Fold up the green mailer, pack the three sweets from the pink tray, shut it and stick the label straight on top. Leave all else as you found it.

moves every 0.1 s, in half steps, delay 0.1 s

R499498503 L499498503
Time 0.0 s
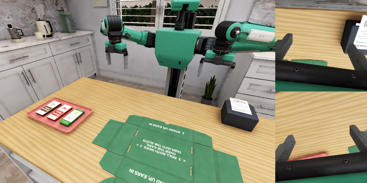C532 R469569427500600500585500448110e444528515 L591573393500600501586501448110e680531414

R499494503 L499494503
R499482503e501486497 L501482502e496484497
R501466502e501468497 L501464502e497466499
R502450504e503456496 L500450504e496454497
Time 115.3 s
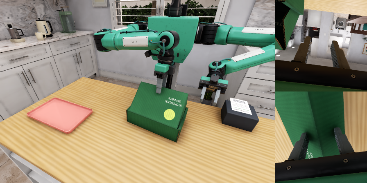C532 R525580378492599487549515586052e453535436 L576581357453536419586498449040e686529407

R496518500462500522493 L580474495536506473509e559464573
R495516498469500518500 L576490518519522463500
R496514500474500515500 L571504538506538454500
R498516501479500513500 L567514549497548450500
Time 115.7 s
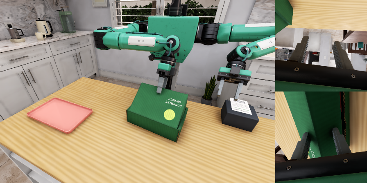C532 R525583378478590462545543578045e452532437 L593577359458561433580490440049e700522423

R500518504484500508497 L566516554493554447500e548558577
R502522508488500506500 L566518556492556448500e540562574
R503528510488500506497 L573520560490560445500
R504534512490500507500 L584522565488566437500e531542579
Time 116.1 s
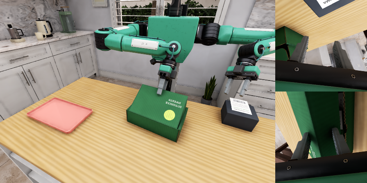C532 R526587379472582451541557572042e454534436 L609581371460575448536461415049e712537445

R505536515502500499514 L594524571486572429500e526532583
R508526521528500484500 L606526576486580420500e521530586
R509520522547500474500 L592518568488570432500e516532580
R509518518551500472500 L550508537494540462500
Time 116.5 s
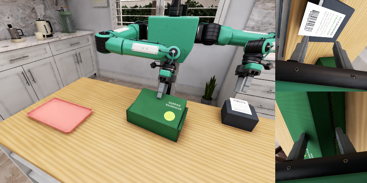C532 R527593382477589460544546577056e453537436 L627585384474587457475451417049e716542459

R506522512543500474500 L518504513
R504522507536500477500 L503502501500502496500
R501520506529500483500
R500518504520500490500 L499498503
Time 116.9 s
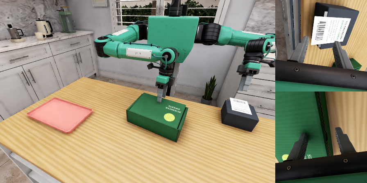C532 R528597384493599488549514586056e452543438 L631586387479588458460453421049e717545465

R499516503511500495500
hold
hold
L491528487
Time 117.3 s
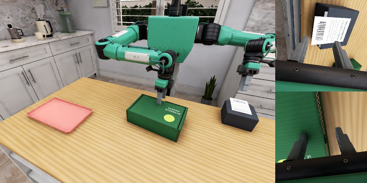C532 R528600384497600495550506587056e453546438 L631586387479588458460453421049e717545465

L482558473
L479566468
L484554472
L489520483
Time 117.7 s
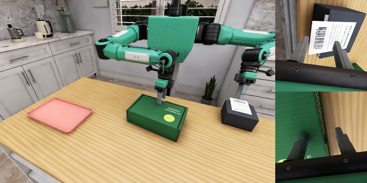C532 R528600384497600495550506587056e453546438 L628598381479589458460454421049e715540455

L493486490
L494468492
L493470490
L492474488
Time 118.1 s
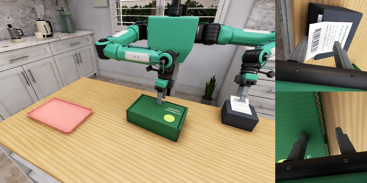C532 R528600384497600495550506587056e453546438 L627595379479588458461453421049e714539453

L493480490498500501477
L502494508
L510506524
L509506522
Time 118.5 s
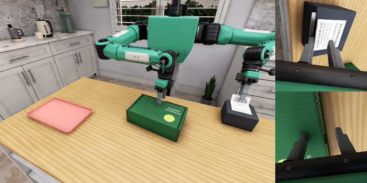C532 R528600384497600495550506587056e453546438 L627593378479588458461453421026e714538452

hold
hold
L499500503502500499474
hold
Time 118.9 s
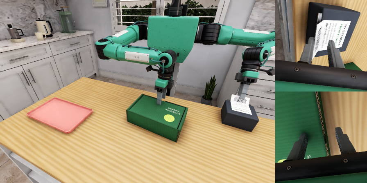C532 R528600384497600495550506587056e453546438 L627594380479588458461453421026e715539455

hold
hold
L499494503
L501472502e501506502
